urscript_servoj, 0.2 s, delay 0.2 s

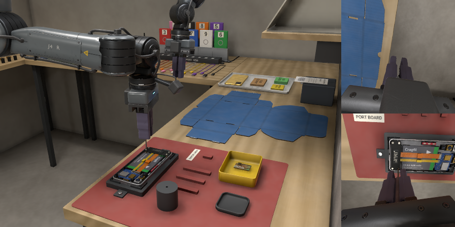R joints 0 4 -14 89 -69 -86 -111, 353 -124 74, 0 0 -100, 23 -97 0, 12. L joints 45 63 -92 117 -49 -29 40, 269 248 126, 0 -17 -99, -100 -1 0, 10. Torso joints 707. Base. Camera 754 -761 426, -42 83 -37, 89 45 -2
servoj([-0.0036, 0.0772, -0.2410, 1.5616, -1.1993, -1.4954, -1.9290]) # right
rq_move(223) # right
servoj([0.7772, 1.1042, -1.6089, 2.0456, -0.8571, -0.4992, 0.6903]) # left
rq_move(228) # left
set_torso([0.707])
set_base([0.000, 0.000, 0.0000])

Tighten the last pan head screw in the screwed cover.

servoj([-0.0049, 0.0811, -0.2431, 1.5609, -1.1982, -1.4905, -1.9275]) # right
rq_move(255) # right
